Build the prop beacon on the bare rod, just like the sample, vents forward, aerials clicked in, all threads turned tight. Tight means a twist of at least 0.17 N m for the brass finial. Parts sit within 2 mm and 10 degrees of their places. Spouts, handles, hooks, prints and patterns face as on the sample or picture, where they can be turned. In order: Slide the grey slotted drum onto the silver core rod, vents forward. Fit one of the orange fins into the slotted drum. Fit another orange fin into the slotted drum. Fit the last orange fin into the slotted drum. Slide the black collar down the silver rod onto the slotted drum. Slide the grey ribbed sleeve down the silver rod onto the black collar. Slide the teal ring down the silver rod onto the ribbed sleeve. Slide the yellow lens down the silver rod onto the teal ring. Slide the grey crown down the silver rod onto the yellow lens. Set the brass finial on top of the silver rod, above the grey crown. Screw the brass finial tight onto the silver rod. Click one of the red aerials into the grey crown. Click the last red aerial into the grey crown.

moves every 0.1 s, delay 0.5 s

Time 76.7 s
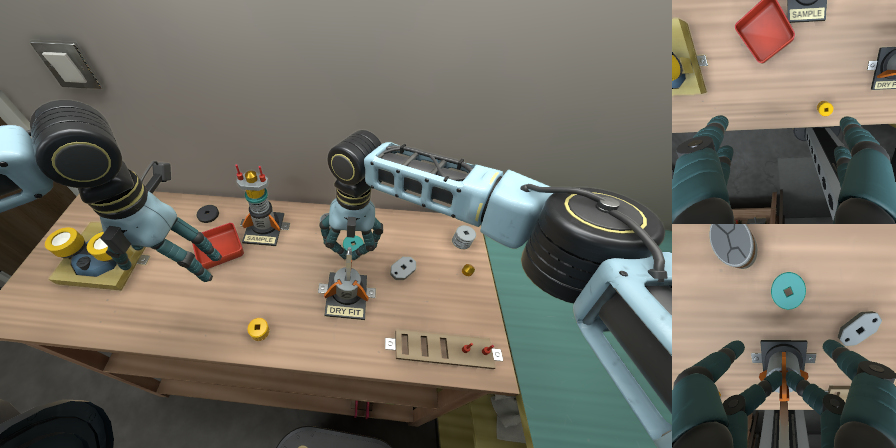C553 R509636339499599489600500492081t518451631i519548631m481508628r481492628e564566293 L436605313500600500599500485112t519566631i519434631m481434631r481566631e379550263

hold
R502501498
hold
hold
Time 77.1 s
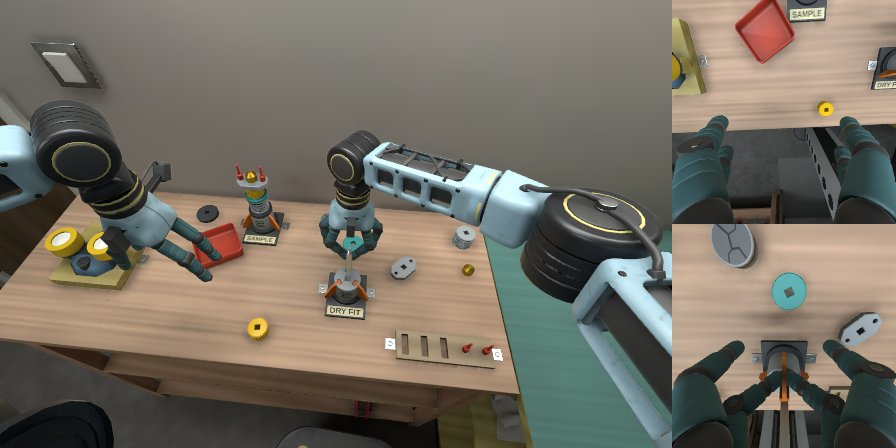C553 R509636339499599489600500492081t518451631i519548631m481508628r481492628e564566293 L436605313500600500599500485112t519566631i519434631m481434631r481566631e379550263

hold
hold
hold
R500500499
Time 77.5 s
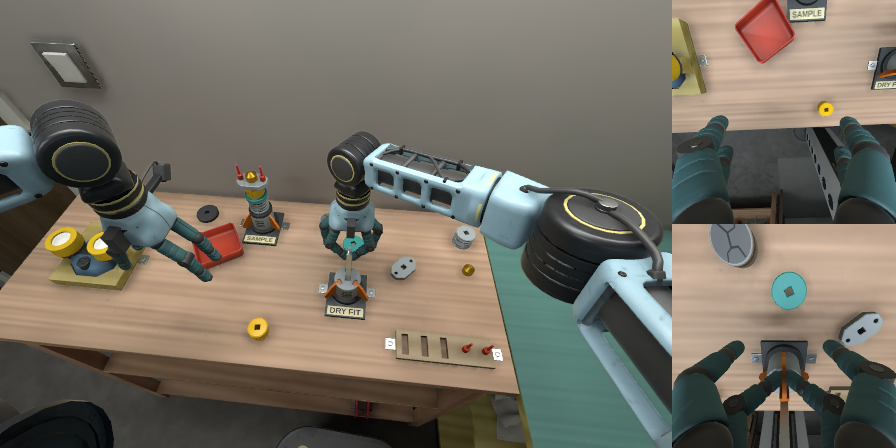C553 R509636338499599489600500492081t518451631i519548631m481508628r481492628e564566293 L436605313500600500599500485112t519566631i519434631m481434631r481566631e379550264

hold
R501501499
R501501499
R501502499
R501502499
hold
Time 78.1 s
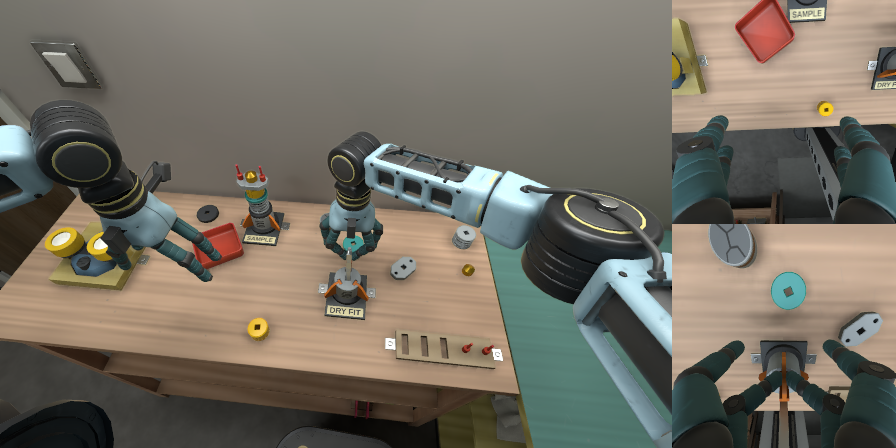C553 R509636339499599489600500492081t518451631i519548631m481508628r481492628e564566293 L436605313500600500599500485112t519566631i519434631m481434631r481566631e379550264

R501501498
hold
hold
hold
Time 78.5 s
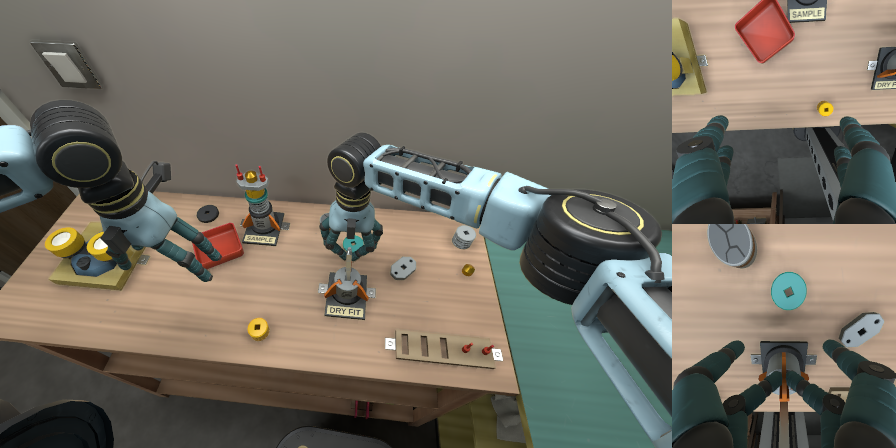C553 R509637339499599489600500492081t518451631i519548631m481508628r481492628e564566293 L436605314500600500599500485112t519566631i519434631m481434631r481566631e379550264

R501502500498500501500
R501505500495500501500
R501508500493500501500
R501511500494501500500
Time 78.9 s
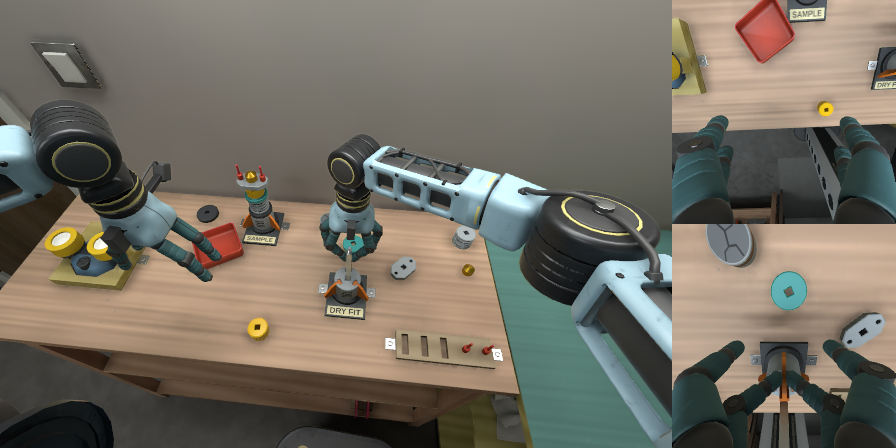C553 R509637338499599489600500492081t518451631i519548631m481508628r481492628e564566293 L436605313500600500599500485112t519566631i519434631m481434631r481566631e379550264

R501516499496501500500
R502520498
R502518498
R502514498
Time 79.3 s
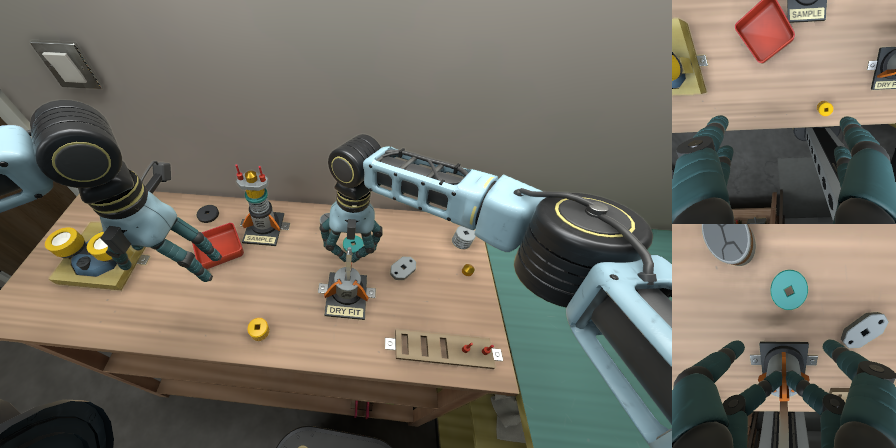C553 R509639339499599485600500492081t518451631i519548631m481508628r481492628e561568293 L436605314500600500599500485112t519566631i519434631m481434631r481566631e379550264

R501508499
hold
hold
hold
